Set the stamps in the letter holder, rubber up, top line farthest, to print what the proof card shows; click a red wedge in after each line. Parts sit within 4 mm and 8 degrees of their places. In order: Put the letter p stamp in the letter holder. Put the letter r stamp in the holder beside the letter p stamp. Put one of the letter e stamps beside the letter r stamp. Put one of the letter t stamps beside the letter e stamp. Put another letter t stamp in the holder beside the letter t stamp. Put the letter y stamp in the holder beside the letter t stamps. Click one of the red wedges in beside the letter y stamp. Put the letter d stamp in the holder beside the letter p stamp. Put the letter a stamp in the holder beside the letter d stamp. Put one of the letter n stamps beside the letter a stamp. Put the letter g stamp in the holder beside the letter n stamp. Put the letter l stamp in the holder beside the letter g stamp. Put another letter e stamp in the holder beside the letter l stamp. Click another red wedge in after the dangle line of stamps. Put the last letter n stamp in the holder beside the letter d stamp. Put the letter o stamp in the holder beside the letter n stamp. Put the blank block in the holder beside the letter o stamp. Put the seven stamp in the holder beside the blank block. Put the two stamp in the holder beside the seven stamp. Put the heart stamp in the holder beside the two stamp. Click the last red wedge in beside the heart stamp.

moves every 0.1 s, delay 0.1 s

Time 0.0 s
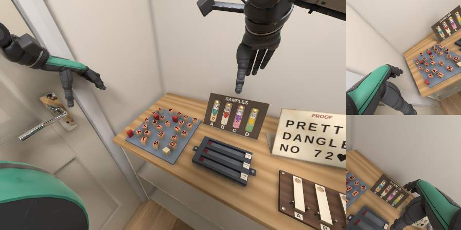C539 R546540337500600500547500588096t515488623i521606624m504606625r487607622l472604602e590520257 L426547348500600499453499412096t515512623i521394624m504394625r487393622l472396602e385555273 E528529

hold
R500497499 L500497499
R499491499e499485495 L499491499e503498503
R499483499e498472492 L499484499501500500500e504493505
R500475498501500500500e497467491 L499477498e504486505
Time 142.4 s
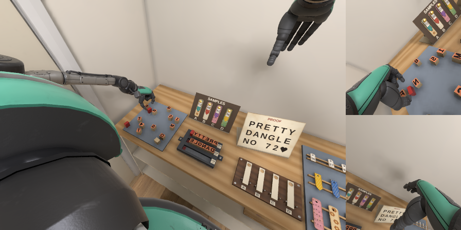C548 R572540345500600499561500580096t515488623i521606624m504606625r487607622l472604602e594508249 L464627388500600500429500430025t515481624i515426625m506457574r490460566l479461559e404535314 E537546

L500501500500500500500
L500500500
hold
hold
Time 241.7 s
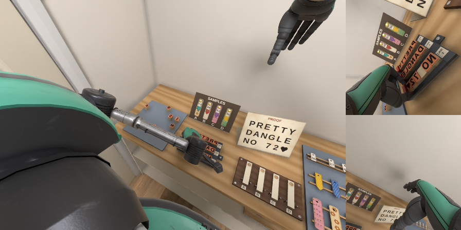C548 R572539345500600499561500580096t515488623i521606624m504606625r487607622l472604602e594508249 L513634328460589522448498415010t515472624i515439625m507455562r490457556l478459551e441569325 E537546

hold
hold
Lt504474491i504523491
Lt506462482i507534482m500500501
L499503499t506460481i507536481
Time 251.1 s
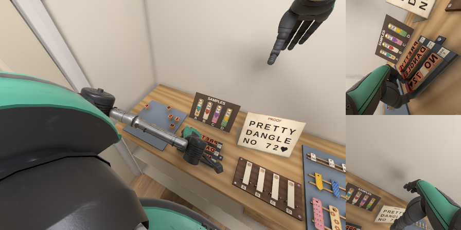C548 R572539345500600499561500580096t515488623i521606624m504606625r487607622l472604602e594508249 L512631327460589522448498415017t515475624i515431626m507456570r490459561l478459555e440568325 E537546

Ll501501503
Lr500500502
L501499500t500502500i500498500m500500501
L500498500t500508500i500492500l500500501
L500496500t500513500i500487500
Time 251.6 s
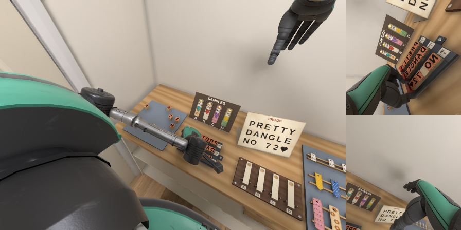C548 R572539345500600499561500580096t515488623i521606624m504606625r487607622l472604602e594508249 L512631327460589522448498415017t515475624i515431626m507457574r490460566l479461559e441568325 E537546

L500491500t500513500i500487500
L500486500
L500483500500500499500
L502482501499500497500
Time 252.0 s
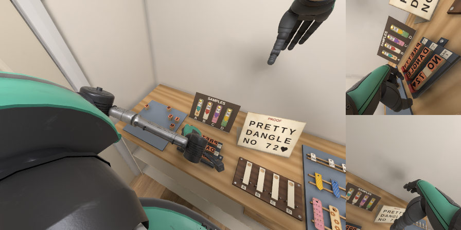C548 R572539345500600499561500580096t515488623i521606624m504606625r487607622l472604602e594508249 L512627327460589522448498415038t515489625i515416626m507457574r490460566l478461560e440567326 E537546

L505477504496500493500
L507472507494500489500
L509464510491501485500
L511460512489501482500e473471502
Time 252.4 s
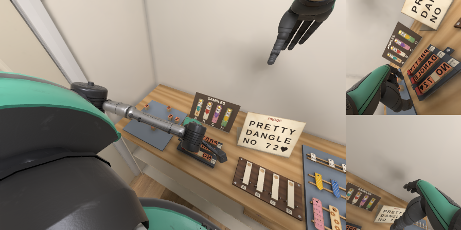C548 R572539345500600499561500580096t515488623i521606624m504606625r487607622l472604602e594508249 L515618329469593518448499415040t515491624i515416626m507457574r490460566l478461560e436562327 E537546

L511461512490500482500e474471501
L510466510491500484500
L507476507494500488500
L504486504496500493500
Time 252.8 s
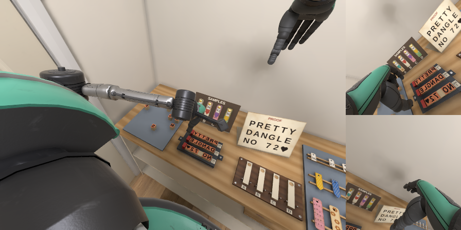C548 R572539345500600499561500580096t515488623i521606624m504606625r487607622l472604602e594508249 L520602333494600504447500415040t515491624i515416626m507457574r490460566l478461560e426551327 E537546

L501494502
hold
hold
L500501500
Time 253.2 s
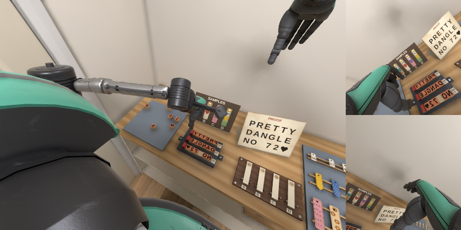C548 R572539345500600499561500580096t515488623i521606624m504606625r487607622l472604602e594508249 L522598334500600500447500415040t515491624i515416626m507457574r490460566l478461560e423548326 E537546

hold
hold
hold
hold
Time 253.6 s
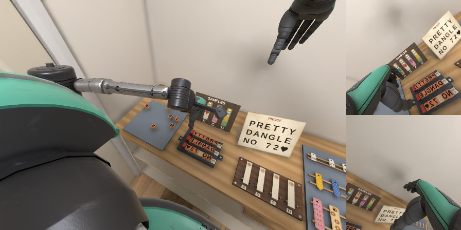C548 R572539345500600499561500580096t515488623i521606624m504606625r487607622l472604602e594508249 L522598334500600500447500415040t515491624i515416626m507457574r490460566l478461560e423549326 E537546

hold
hold
hold
hold
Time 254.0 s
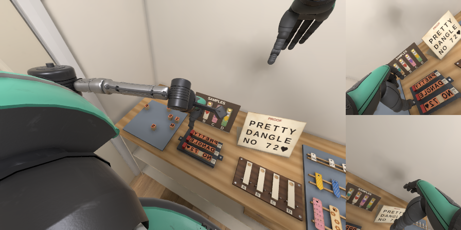C548 R572539345500600499561500580096t515488623i521606624m504606625r487607622l472604602e594508249 L522598334500600500447500415040t515491624i515416626m507457574r490460566l478461560e423549326 E537546

done
